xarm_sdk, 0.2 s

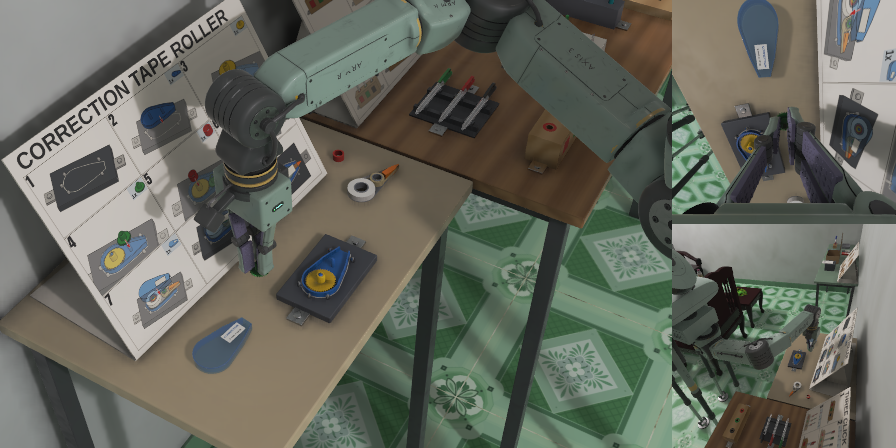R 664 303 846, 0 0 -100, 100 -7 0, 8. Camera 61 898 1755, 44 -55 -71, -78 -62 -1
arm.set_servo_cartesian([664.1, 302.5, 845.9, 179.9, 0.1, 85.9])
arm.set_gripper_position(60)

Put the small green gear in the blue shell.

arm.set_servo_cartesian([639.8, 265.4, 864.9, 179.9, 0.1, 91.4])
arm.set_gripper_position(44)
